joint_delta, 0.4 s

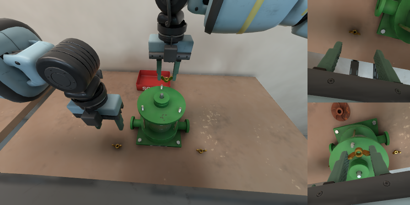R joints 140 13 -97 83 -68 91 -111, 505 -19 248, 0 0 -100, 0 -100 0, 39. L joints 132 44 -94 133 103 -88 88, 354 154 166, 0 0 -100, 0 -100 0, 62. Torso joints 403. Base. Camera 192 5 483, 64 4 -77, 6 -100 0

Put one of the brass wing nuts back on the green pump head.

R497477495481500491503485 L410520412542345562525500 T501 B500500500
